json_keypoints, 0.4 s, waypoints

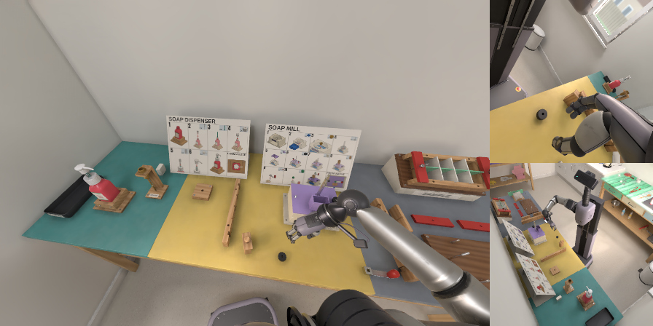R 283 -235 133, 0 0 -100, 8 100 0, 43, tips 12 12 104, 20 67 105, 6 67 105, -8 34 55. Base. Head -12 46. Camera 128 -19 681, 68 -14 -72, -20 -98 0
{"arm": {"points": [282.1, -234.8, 252.9, 280.0, -266.2, 132.9, 285.2, -203.8, 132.8], "thumb": [12.2, 11.8, 104.1], "index": [20.2, 67.1, 104.9], "middle": [5.6, 66.9, 105.4], "ring": [-8.3, 33.7, 55.2]}, "base": [0.0, 0.0, 0.000], "head": [-0.202, 0.800]}

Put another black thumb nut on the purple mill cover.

{"arm": {"points": [268.0, -186.7, 185.2, 281.4, -215.6, 65.3, 255.4, -158.3, 65.1], "thumb": [12.3, 11.5, 104.1], "index": [20.2, 67.2, 105.0], "middle": [5.6, 67.0, 105.4], "ring": [-8.3, 33.7, 55.3]}}
